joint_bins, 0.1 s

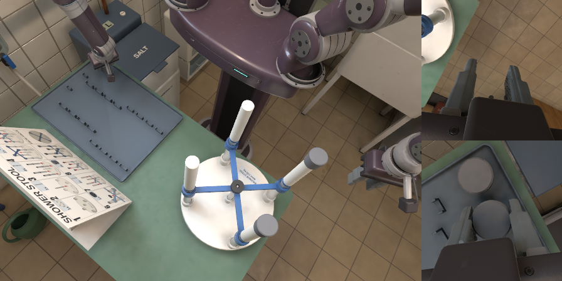R joints 41 67 31 97 47 -33 25, 230 -452 53, -14 -40 -91, -94 33 0, 42. L joints 66 24 4 127 0 25 137, 191 475 335, 0 0 -100, -38 92 0, 36. Torso joints 927. Base. Camera 617 243 968, -39 -18 -90, -60 79 10

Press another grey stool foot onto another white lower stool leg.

126 114 131 140 119 127 126 86 128 128 128 128 128 128 128 99 128 128 128 128
